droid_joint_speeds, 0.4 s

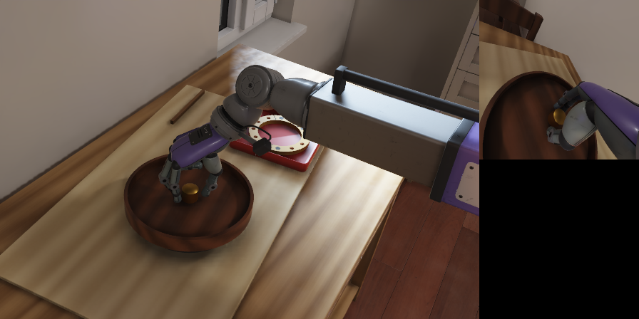R joints 22 86 181 29 -63 -56, 755 -184 851, -1 -2 -100, 90 44 -1, 36, tips 15 22 122, 23 73 123, 6 73 123, -9 31 77, -18 32 68. Torso joints 601. Base. Camera 572 487 1484, 12 -77 -62, -97 -23 10

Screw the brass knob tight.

[0.02, 0.02, 0.216, 0.17, -1.20, -1.69, 0.72, 0.000, 0.012, 0.000, 0.000, -0.012, 0.000, 0.000, -0.013, 0.000, 0.001, 0.000, 0.003, 0.000, -0.001, 0.005, 0.000, 0.000, 0.000, 0.000]
